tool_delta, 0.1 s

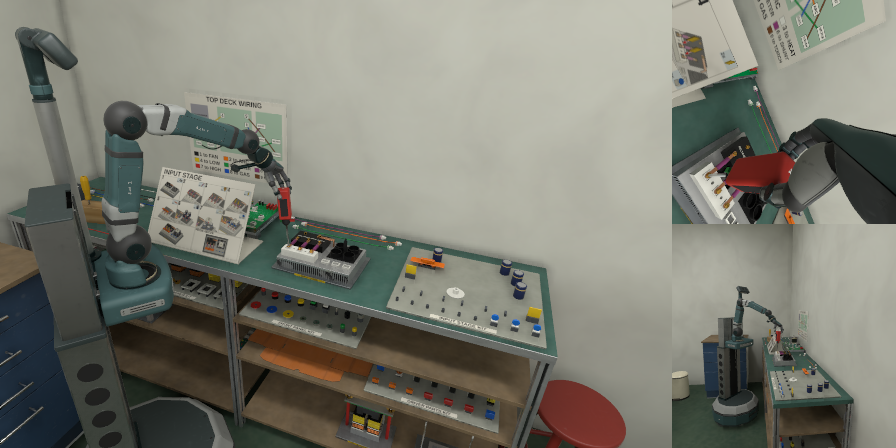R -159 587 1370, 41 89 -19, 27 8 96, 38, tips 18 17 124, 23 68 126, 6 73 125. Base. Camera 867, 2 45 89, 100 -4 0

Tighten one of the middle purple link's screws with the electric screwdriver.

R500500491499496495485t506541485i498479493m499481493 B500500500
